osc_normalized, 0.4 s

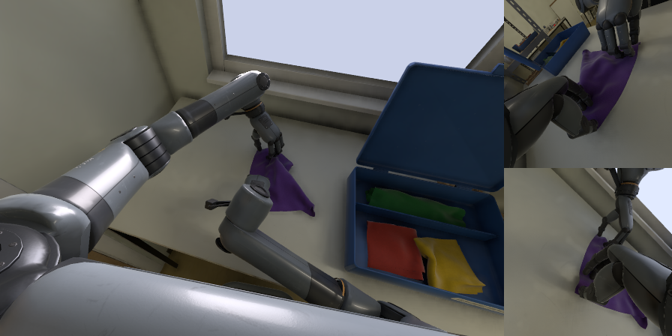R 394 60 816, 0 1 -100, 100 -3 0, 23, tips 17 28 123, 25 68 124, 6 69 124, -14 64 121. L 582 49 816, -1 0 -100, 52 86 0, 28, tips 17 -25 123, 26 -70 124, 6 -70 124, -14 -67 121. Base. Head 10 56. Camera 118 12 1398, 55 10 -83, 17 -99 0

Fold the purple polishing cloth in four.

[0.000, 0.000, 0.003, 0.000, 0.000, 0.000, 0.57, 0.001, 0.030, -0.004, 0.000, -0.020, -0.003, 0.000, -0.023, -0.001, 0.001, -0.007, 0.000, 0.002, 0.001, 0.001, 0.000, 0.000, 0.000, 0.58, 0.006, -0.020, -0.003, -0.002, 0.016, 0.001, 0.000, 0.017, 0.003, 0.003, 0.019, 0.000, 0.000, 0.000, 0.000, 0.000, 0.000]
